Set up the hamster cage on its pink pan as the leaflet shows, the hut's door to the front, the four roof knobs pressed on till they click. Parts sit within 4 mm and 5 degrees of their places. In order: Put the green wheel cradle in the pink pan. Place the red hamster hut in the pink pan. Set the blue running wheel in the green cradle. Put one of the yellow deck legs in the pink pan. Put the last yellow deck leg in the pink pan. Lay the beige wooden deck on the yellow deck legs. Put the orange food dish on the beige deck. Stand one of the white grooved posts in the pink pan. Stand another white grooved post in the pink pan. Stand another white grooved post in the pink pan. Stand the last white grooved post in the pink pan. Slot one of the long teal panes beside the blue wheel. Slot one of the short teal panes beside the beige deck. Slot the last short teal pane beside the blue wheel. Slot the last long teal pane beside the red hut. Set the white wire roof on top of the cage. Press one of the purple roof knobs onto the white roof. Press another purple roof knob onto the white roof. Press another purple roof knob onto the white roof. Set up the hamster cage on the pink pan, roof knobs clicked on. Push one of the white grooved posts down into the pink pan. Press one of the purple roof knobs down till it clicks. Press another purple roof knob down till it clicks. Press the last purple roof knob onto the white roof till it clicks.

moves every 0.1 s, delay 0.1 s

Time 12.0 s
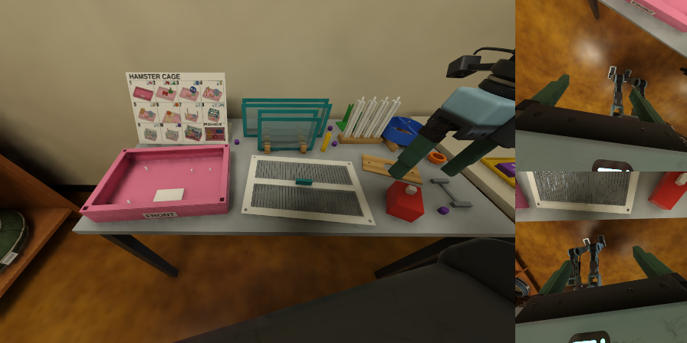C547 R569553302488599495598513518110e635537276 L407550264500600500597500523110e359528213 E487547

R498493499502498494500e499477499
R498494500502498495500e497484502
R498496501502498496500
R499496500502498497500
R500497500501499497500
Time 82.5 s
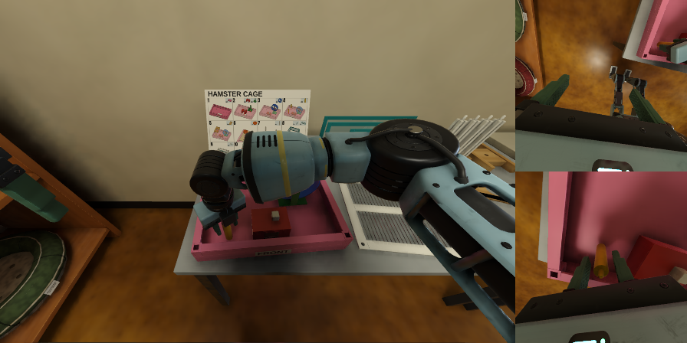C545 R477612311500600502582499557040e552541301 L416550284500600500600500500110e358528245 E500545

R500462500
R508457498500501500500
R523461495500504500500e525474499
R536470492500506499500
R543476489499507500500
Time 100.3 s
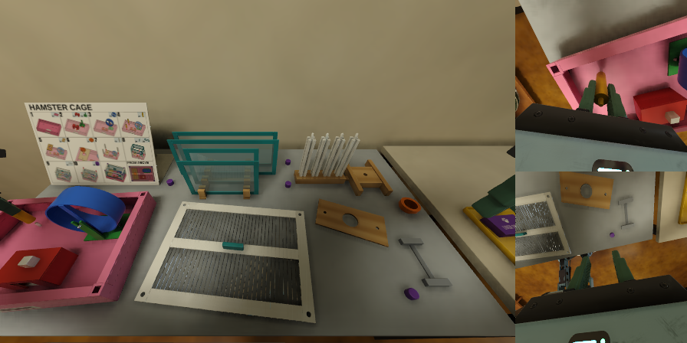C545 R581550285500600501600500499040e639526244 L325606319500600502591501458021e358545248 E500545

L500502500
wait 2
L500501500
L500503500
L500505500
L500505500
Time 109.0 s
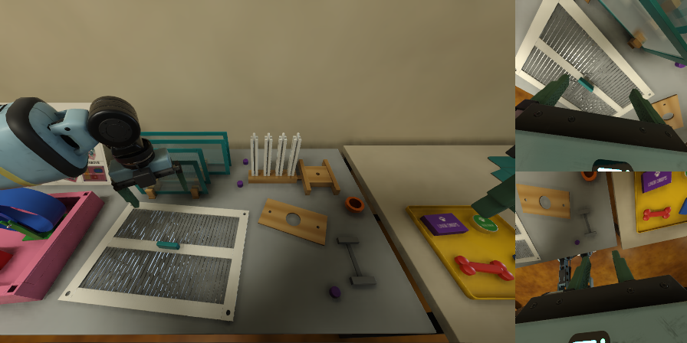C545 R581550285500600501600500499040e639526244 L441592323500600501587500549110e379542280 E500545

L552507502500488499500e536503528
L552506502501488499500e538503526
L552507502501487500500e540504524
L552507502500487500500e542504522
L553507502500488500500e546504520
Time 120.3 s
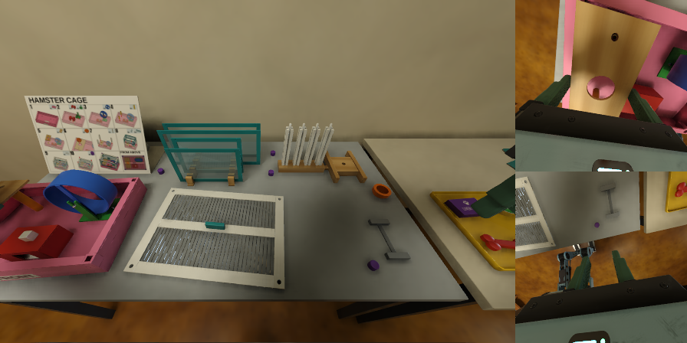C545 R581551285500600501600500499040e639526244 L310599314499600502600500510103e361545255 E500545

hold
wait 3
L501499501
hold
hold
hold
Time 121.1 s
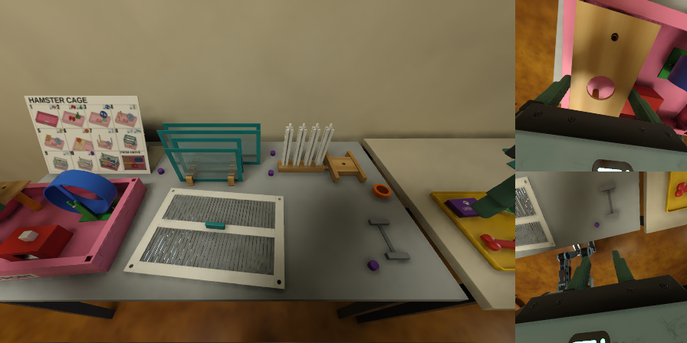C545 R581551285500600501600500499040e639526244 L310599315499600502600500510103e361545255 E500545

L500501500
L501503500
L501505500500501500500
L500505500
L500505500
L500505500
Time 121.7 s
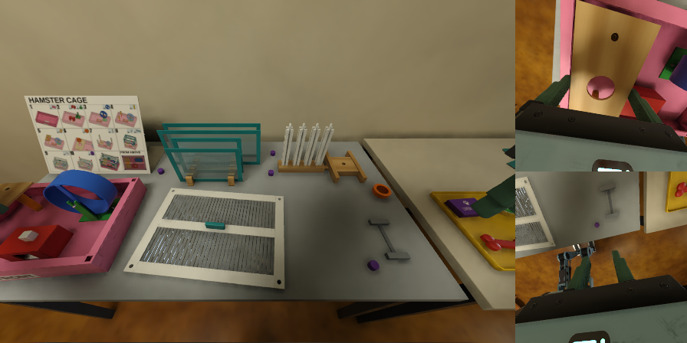C545 R581551285500600501600500499040e639526244 L311602315499600502600500509103e361546255 E500545

L500505500
L500505500
L500504500
L500504500
L500504500
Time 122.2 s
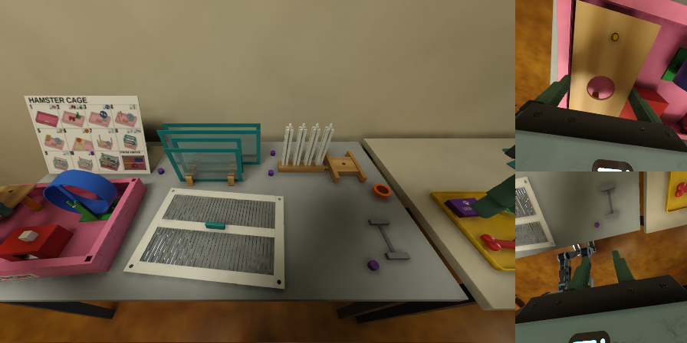C545 R581551285500600501600500499040e639526244 L311604315499600502600500509103e361547255 E500545

hold
L500500500
hold
hold
hold
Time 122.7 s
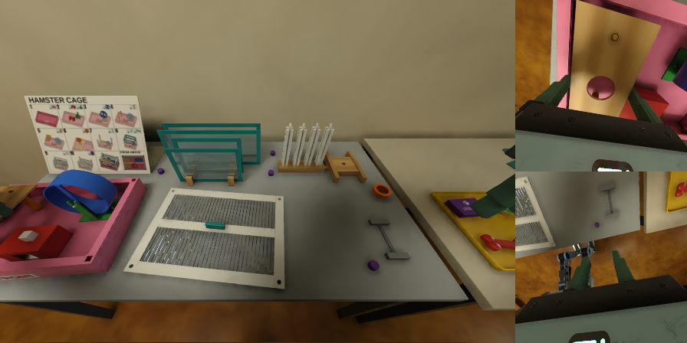C545 R581551285500600501600500499040e639526244 L311604315499600502600500509103e361547255 E500545

hold
hold
R504506507500500500540 L500500500500500500510
R508514516500500500540 L500499500
R512522526500500500540 L500491500
R516528534500500500527 L501480501
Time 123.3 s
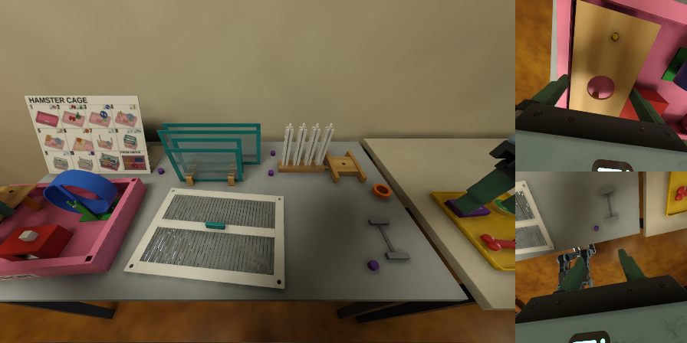C545 R584556291500600501600500499076e639528244 L311603315499600502600500509110e361547255 E500545

R518532538 L506469501
R519533539 L514463502
R518531538 L527469502
R517530537e496503511 L539479503499501499500
R518531537 L546484504
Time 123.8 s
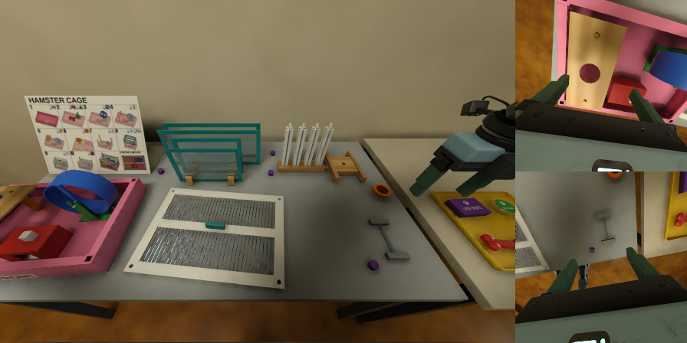C545 R594574312500600500600500499088e638532250 L322587316499600502600500508110e357542247 E500545

R518532539 L549484505500501499500
R518533540 L549484505
R519533540 L549484504500501499500
R519533540 L549484502499501499500e499494499
R518533540 L550483499499501499500
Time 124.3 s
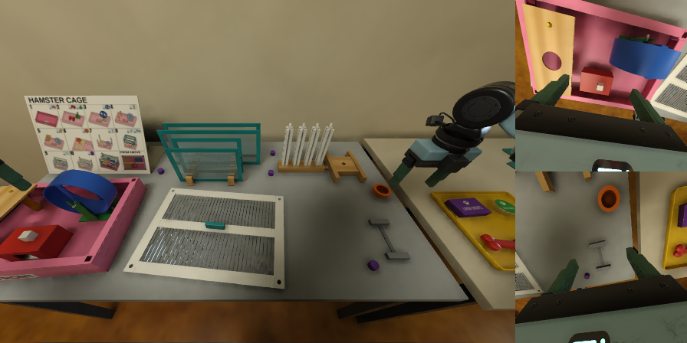C545 R605592333500600500600500499088e633536261 L348577318500600502600500507110e356541243 E500545

R518533540 L550482496500501499500
R518534540 L549482493500502499500
R515533533e480511525 L547482488
R510533524e482510521 L547482485
R506526513e489511513 L545482481499501499500
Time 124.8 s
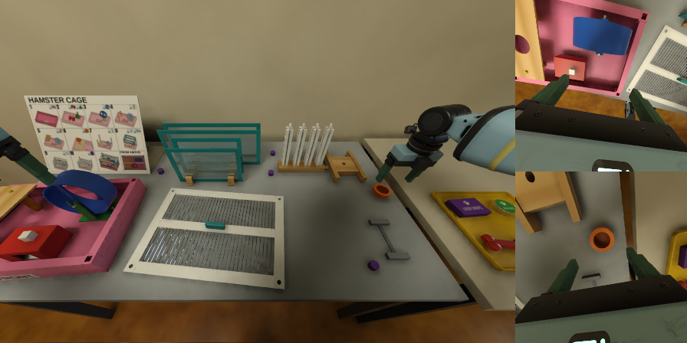C545 R613610351501600500600499499088e622543275 L375567313500600502600500505110e356539242 E500545

R502519505 L544482477
R500510501 L542483474500501499500
L541482472500501499500
R500500500500500500500 L539483470499501499500
L539483470499502499500
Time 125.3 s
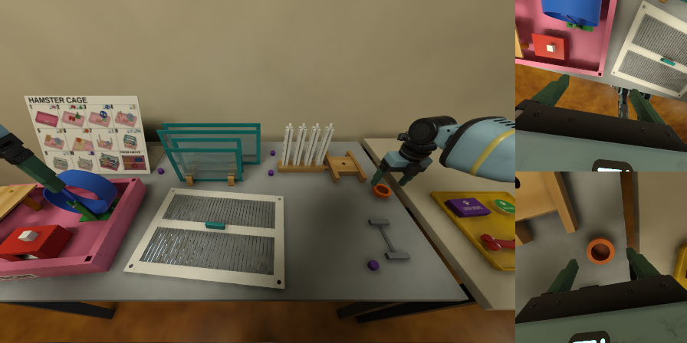C545 R614615352501600501600499499088e621545277 L397558299500600502600500503110e356537242 E500545

L538483471e503489505
L536484472e504489509
L530487476e504491509
L522491483499501499500e504492508
L512495491e503496506
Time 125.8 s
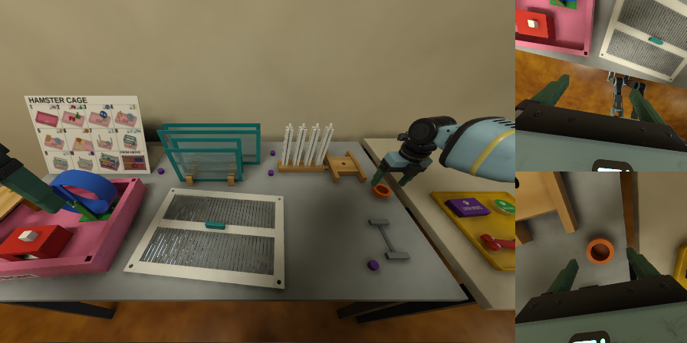C545 R614615352501600500600499499088e621545277 L414550285501600502600499501110e358532246 E500545

hold
L501500500
L501500500500500500500
hold
R500501500
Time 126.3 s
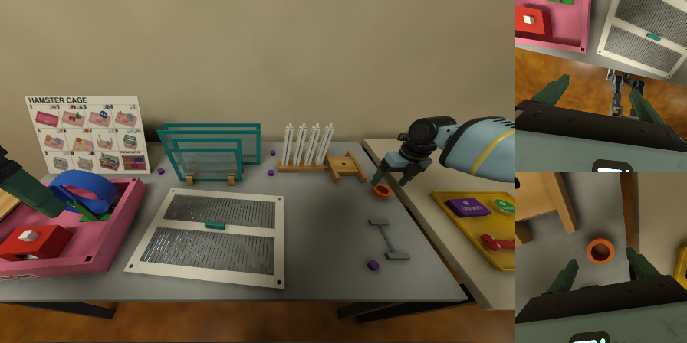C545 R614615352501600501600499499088e621545277 L416550285501600502600499501110e358532247 E500545

R499509500500499500500
R498520500
R499523500
R500520500
R500512500
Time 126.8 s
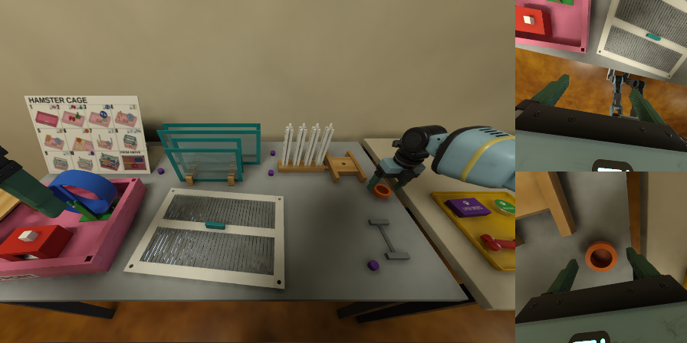C545 R613624352501600500600499500088e619550278 L416550285501600502600499501110e358532247 E500545

hold
hold
R501500500500500500460
R501500500500500500460
R500500500500500500460
R500500500500500500460
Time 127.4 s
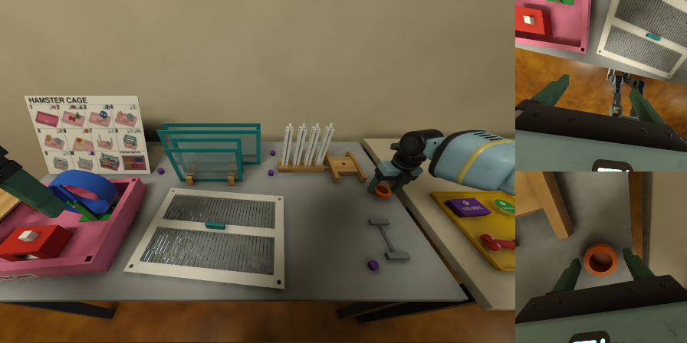C545 R614625352501600500600499500063e619550278 L416550285501600502600499501110e358532247 E500545

R500500500500500500460
R500500500500500500490
R500500500500500500490
R500500500500500500490
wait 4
R500491500
R500482500
R500476500
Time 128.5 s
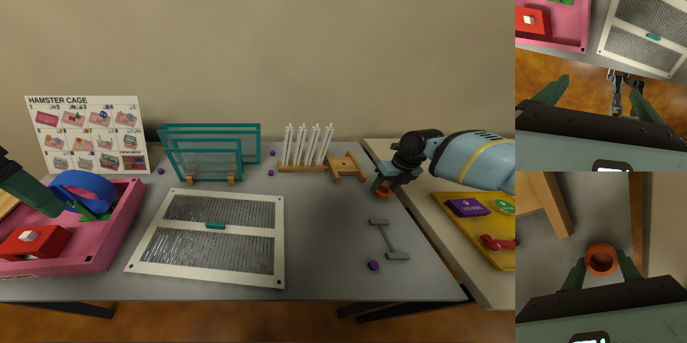C545 R614622352501600501600499500056e620549277 L416550285501600502600499501110e358532247 E500545

R500477500
R500486500e501491500
hold
hold
hold
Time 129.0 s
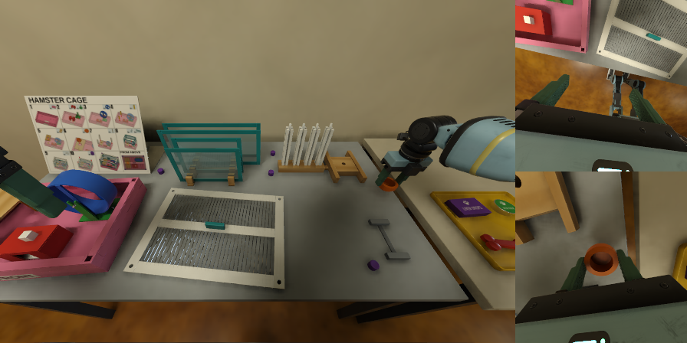C545 R614615352501600500600499500056e621545277 L416550285501600502600499501110e358532247 E500545

hold
B500501500
B500503500
B499505500
B499508500
B499510500
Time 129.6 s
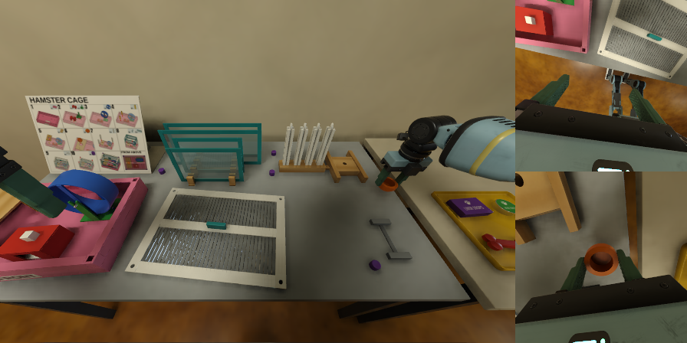C545 R614615352501600500600499500056e621545277 L416549285501600502600499501110e358532247 E500545

B499512500
B499513500
B499515499
B499517499
L499500500 B498520500
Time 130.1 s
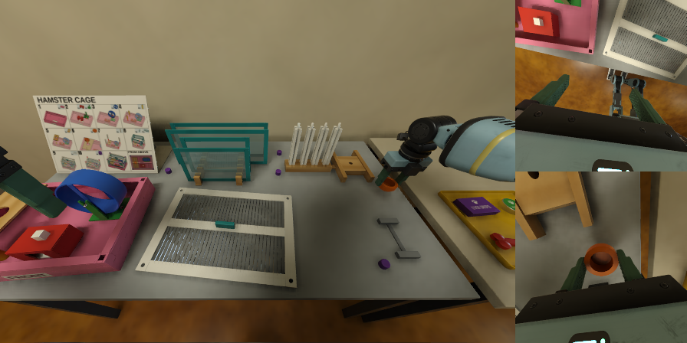C545 R614615352501600500600499500056e621545277 L416549285501600502600499501110e358532247 E500545

B498522500
B498523499
B498525499
B497527500
B497528500
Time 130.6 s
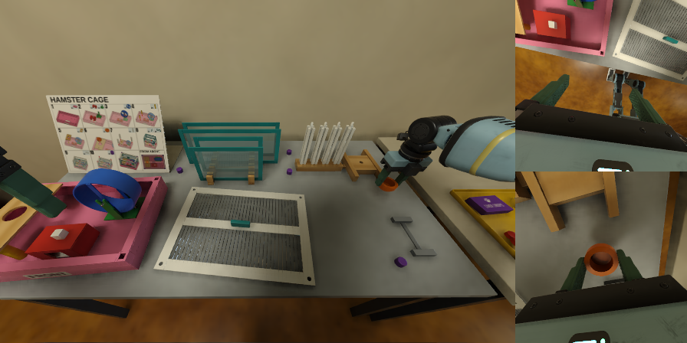C545 R614615352501600500600499500056e621545277 L415549285501600502600499501110e358532247 E500545

B498529499
B498531499
B497532499
B497533500
B497535500
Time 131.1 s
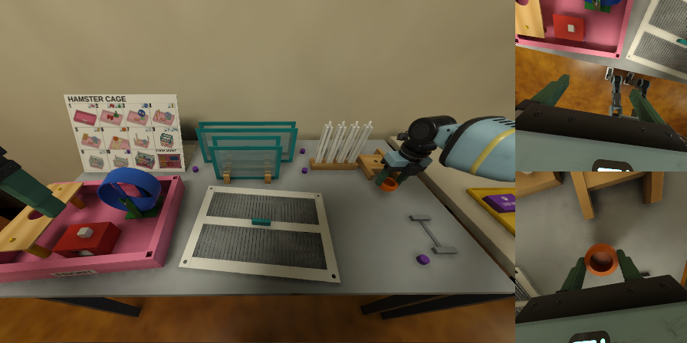C545 R614615352501600500600499500056e621545277 L415549285501600502600499501110e358532247 E500545

B497536499
B496537499
B496537499
B497538499
B497539499
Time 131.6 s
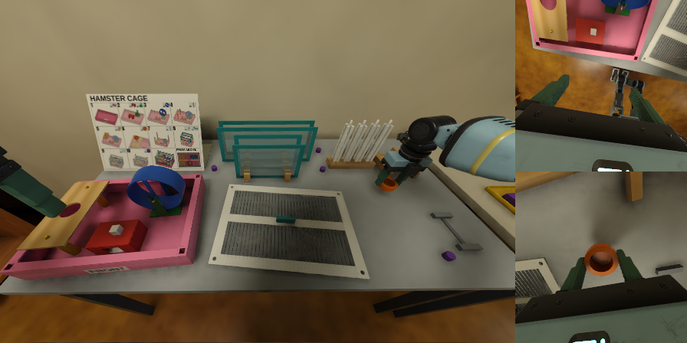C545 R614615352501600501600499500056e621545277 L415549285501600502600499501110e358532247 E500545

B497540500
B496540500
B496540499
B496540499
B497540499
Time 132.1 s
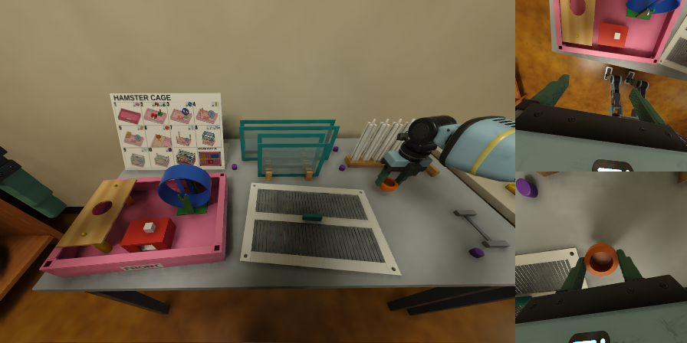C545 R614615352501600501600499500056e621545277 L415549285501600502600499501110e358532247 E500545

B497540499
B496540499
B496540499
B497539499
B497539499
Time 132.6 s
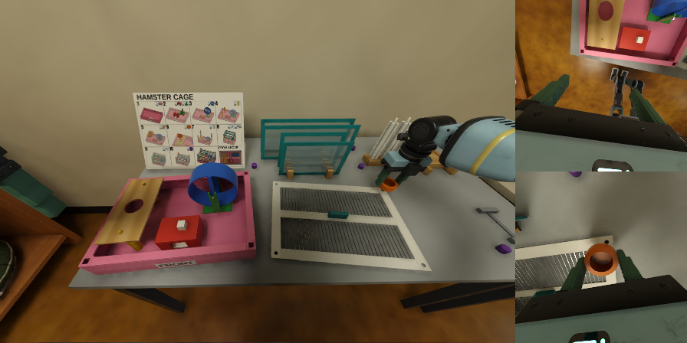C545 R614615352501600501600499500056e621545277 L416549285501600502600499501110e358532247 E500545

B497538500
B496537500
B496536499
B497535499
B497534499
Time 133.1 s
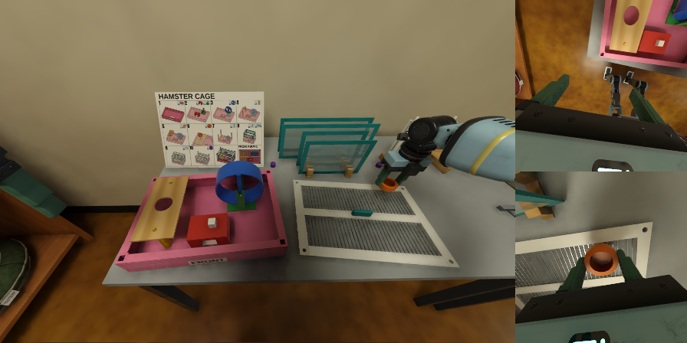C545 R614615352501600501600499500056e621545277 L415549285501600502600499501110e358532247 E500545

B497533499
B497532499
B498531500
B498529500
B497528500
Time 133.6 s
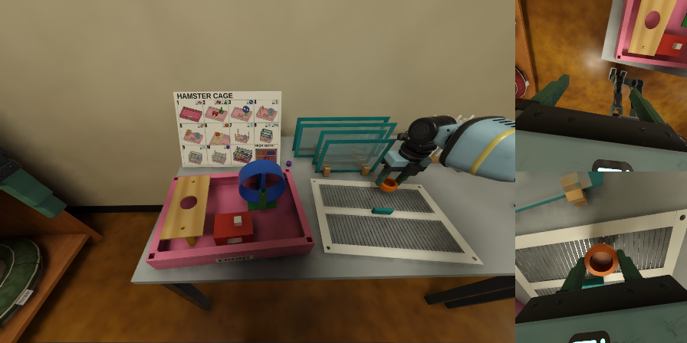C545 R614615352501600501600499500056e621545277 L416550285501600502600499501110e358532247 E500545

B497526499
B498524499
B498522499
B498521500
B499519500
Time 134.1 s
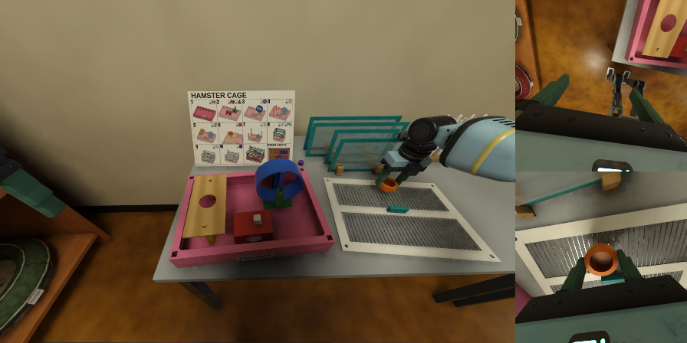C545 R614615352501600500600499500056e621545277 L415549285501600502600499501110e358532247 E500545

B499517500
B498515500
B498513500
B499511499
B500509499
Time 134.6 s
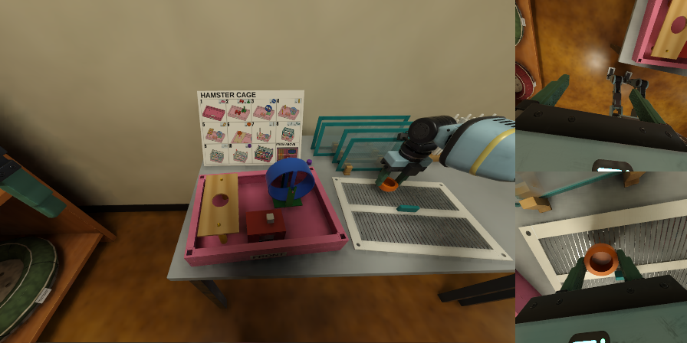C545 R614615352501600501600499500056e621545277 L416549285501600502600499501110e358532247 E500545

B500506500
B500504500
B500502500
hold
hold
hold
